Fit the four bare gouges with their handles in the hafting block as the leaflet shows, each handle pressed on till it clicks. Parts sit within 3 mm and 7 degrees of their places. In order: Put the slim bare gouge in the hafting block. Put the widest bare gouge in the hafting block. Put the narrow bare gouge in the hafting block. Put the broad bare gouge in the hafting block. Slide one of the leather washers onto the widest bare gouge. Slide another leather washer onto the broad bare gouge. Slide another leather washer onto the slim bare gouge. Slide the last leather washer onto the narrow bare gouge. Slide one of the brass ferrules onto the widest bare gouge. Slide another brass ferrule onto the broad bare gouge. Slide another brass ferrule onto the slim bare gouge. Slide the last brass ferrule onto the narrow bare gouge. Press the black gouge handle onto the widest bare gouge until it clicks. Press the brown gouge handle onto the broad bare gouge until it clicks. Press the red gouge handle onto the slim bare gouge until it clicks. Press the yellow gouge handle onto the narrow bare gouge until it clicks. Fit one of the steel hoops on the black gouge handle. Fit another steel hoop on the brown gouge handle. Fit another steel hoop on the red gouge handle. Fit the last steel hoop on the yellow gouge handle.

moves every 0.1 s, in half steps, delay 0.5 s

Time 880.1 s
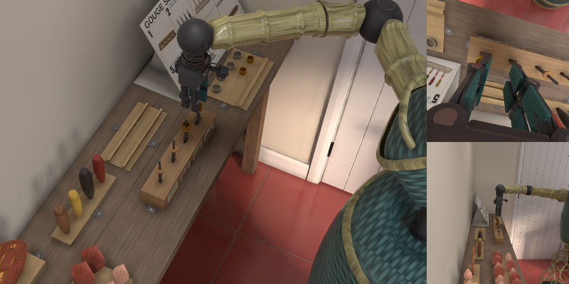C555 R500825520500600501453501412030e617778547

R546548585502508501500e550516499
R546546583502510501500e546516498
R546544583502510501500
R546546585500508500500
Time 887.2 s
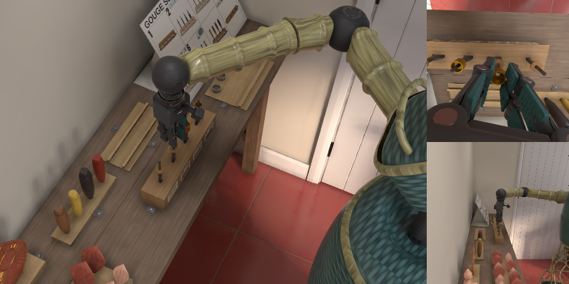C555 R485829492501600501435501424019e594781541

R501498496
R499502498
R499506498
R501510498
R500500500
hold
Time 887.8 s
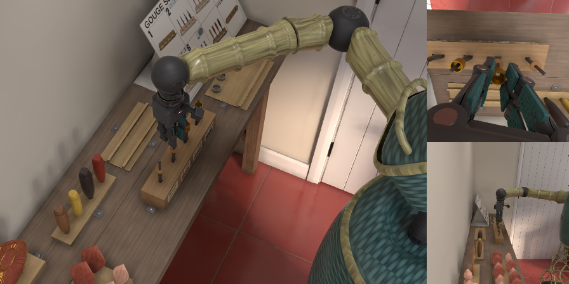C555 R485829492501600501435501424019e594781541

hold
hold
hold
hold
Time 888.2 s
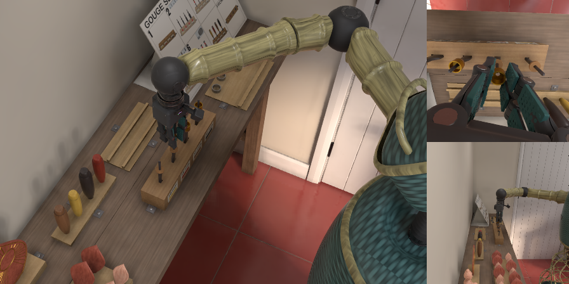C555 R485829491501600501435501424019e593781541

hold
R501498498
R501496498
R499496502
R501500504
R501504504
R499508502
R498510499
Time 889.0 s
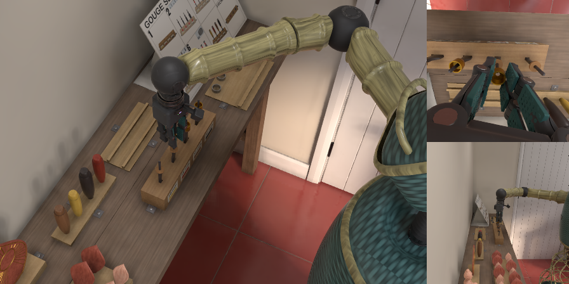C555 R485829491501600501435501424019e593781541

R501500498
hold
R500500500
hold
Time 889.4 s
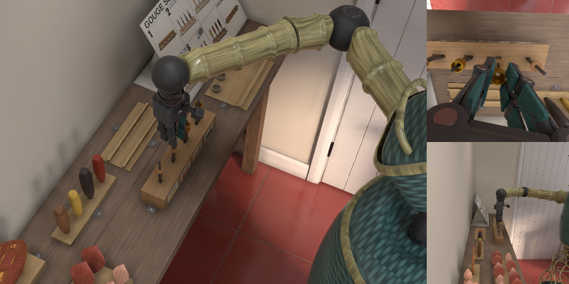C555 R485829492501600501435501424019e594781541

hold
hold
hold
R500498500
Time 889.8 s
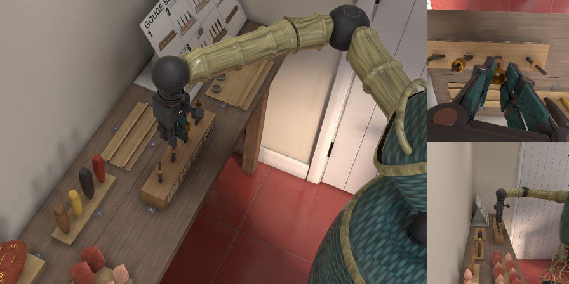C555 R485829492501600501435501424019e594781541

R501496498
R501496496
R503500495
R503506497
R500510500
R498510499
R500510500
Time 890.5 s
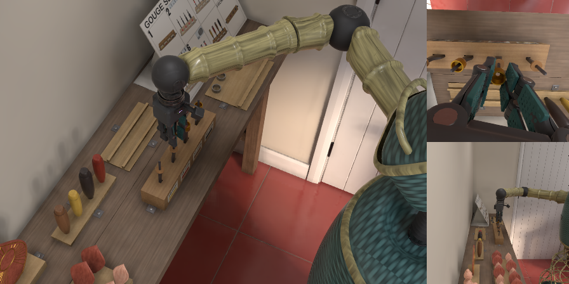C555 R485829492501600501435501424019e594780541

R501510498
R501510498
R500510500
R500510500
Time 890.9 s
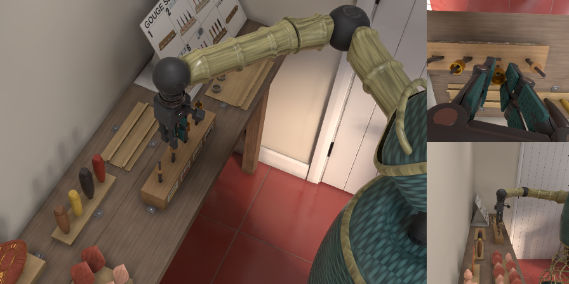C555 R486830491501600501435501424019e594781541

R500510500
R498508499
R498508499
R500510500
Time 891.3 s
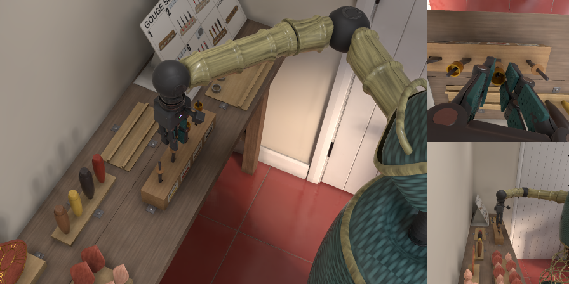C555 R486832491501600501435501424019e594782541

R500510500
R501510498
R501510498
R501510498
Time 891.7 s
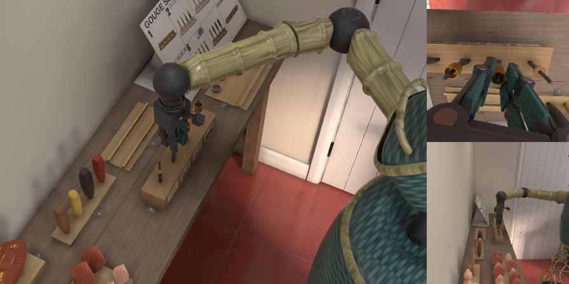C555 R485834491501600501435501424019e594783541

R500510500e504510501
R500510500e504512501
R500510500e502508501
R500500500
